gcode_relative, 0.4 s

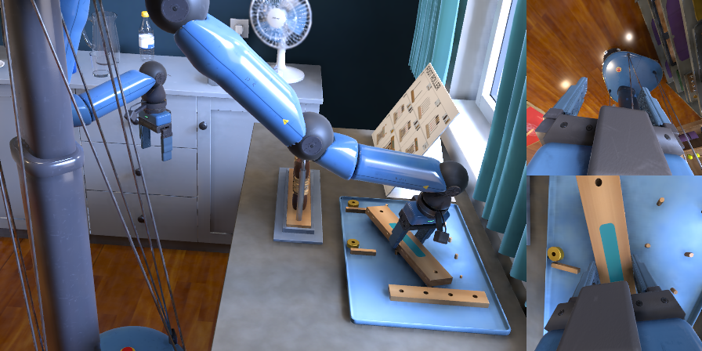R 554 -452 33, 4 38 -92, 95 -31 -8, 60. L 256 233 64, 0 0 -100, 10 -100 0, 94. Base. Camera -476 -1188 832, 55 69 -47, 80 -60 4

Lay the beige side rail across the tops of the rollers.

T1 G91 G1 X0.6 Y-0.2 Z5.1 A0.0 B0.2 C0.0 S49.7
T2 G91 G1 X0.3 Y-0.1 Z4.7
